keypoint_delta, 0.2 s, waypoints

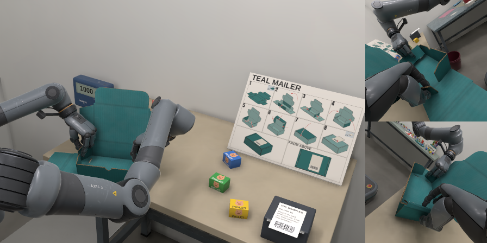R -92 751 1088, -7 100 2, -90 -7 44, 11, tips 15 28 123, 25 67 124, 6 45 64, -14 43 57. L -307 763 1155, 2 100 -7, -94 4 35, 0, tips 14 -38 122, 24 -48 124, 6 -45 63, -14 -43 56. Base. Camera 801, 2 48 88, 100 -5 0

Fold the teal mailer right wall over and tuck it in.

R505500501493500503485496507t500501500i500501500m500500501r500500500 L500509502498500495498500495t510465482i497534476m500500500r500500500 B500500500
